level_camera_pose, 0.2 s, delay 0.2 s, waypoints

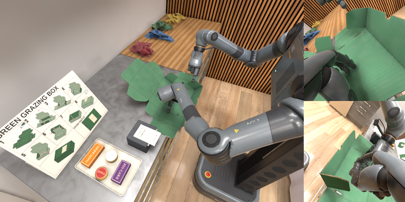R 266 626 789, 3 100 7, -46 7 -88, 0, tips 35 77 94, 30 110 121, 6 41 65, -13 37 59. L 114 738 631, -1 100 3, -34 2 -94, 89, tips 17 6 124, 28 -99 124, 6 -100 124, -17 -99 121. Base. Camera 1555, 0 75 67, 100 1 0
R567657447503600507454507412000t500500500i500500500m500500500r500500500 L528684408499600503466502406089t500500500i500500500m500500500r500500500 B500500500

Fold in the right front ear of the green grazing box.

R561654444500600501444501417000i500499500 L529688407500600500465500406093t499500500m500492501r500501500
